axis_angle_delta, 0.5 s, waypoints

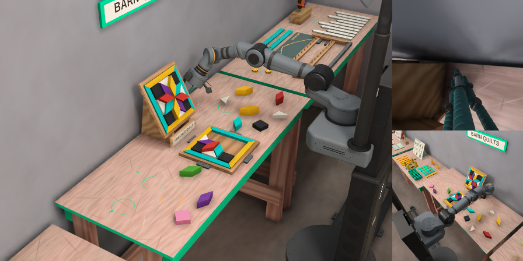R 837 92 51, 40 44 -81, 72 -69 -2, 17. Base. Camera -423 1917 1377, 44 -70 -55, -85 -53 0

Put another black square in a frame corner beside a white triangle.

position: -0.1 0.4 -2.2; rotation: -0.02 0.07 1.00 0.4
